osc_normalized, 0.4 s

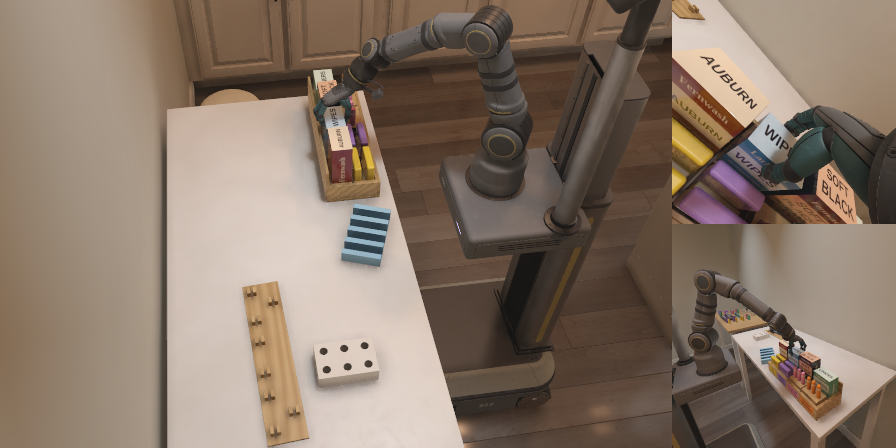R 440 -215 151, 1 0 -100, 100 2 1, 47, tips 13 10 104, 18 69 105, 3 69 105. Base. Camera 636 1169 1373, -9 -64 -76, -99 14 1

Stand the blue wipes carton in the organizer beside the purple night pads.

[-0.005, 0.003, -0.061, 0.000, 0.000, 0.000, 0.20, 0.000, 0.000, 0.000, 0.000, 0.000, 0.000, 0.000, 0.000, 0.000, 0.000, 0.000, 0.000]
